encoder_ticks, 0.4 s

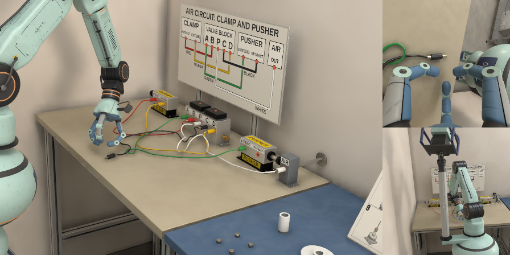R joints -15 33 117 156 -57 48, 302 9 37, -39 -43 -81, -91 28 29, 28, tips 0 -22 132, 19 11 132, -19 11 133. Torso joints 278. Base. Camera -341 -1431 671, 53 78 -34, 83 -55 4
1873,2421,3377,3822,1402,2589,28,0,-22,132,19,11,132,-19,11,133,278,0,0,2048

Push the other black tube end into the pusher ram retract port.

1852,2418,3466,3793,1477,2641,28,0,-22,132,20,11,132,-19,11,133,278,0,0,2048
